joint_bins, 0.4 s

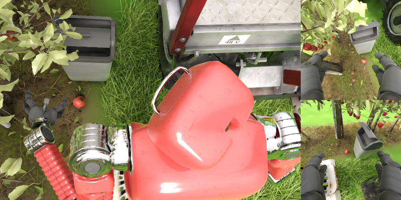R joints -12 24 -22 117 51 -51 30, 343 -52 703, 34 72 -61, 94 -30 17, 126, tips 18 -74 147, 18 74 147, -18 74 147, -18 -74 147. L joints -33 0 35 127 45 -51 36, 310 427 734, 76 3 -65, -19 -94 -27, 117, tips 18 67 147, 18 -66 147, -18 -66 147, -18 66 147. Torso joints 420. Camera -81 211 1966, 28 -14 -95, -9 -99 12

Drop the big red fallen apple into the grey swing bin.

116 119 119 131 110 136 128 255 128 128 128 128 128 128 128 128 128 128 128 128 164 120 109 95 103 123 143 193 128 122 128 128 133 128 128 133 128 128 123 128 128
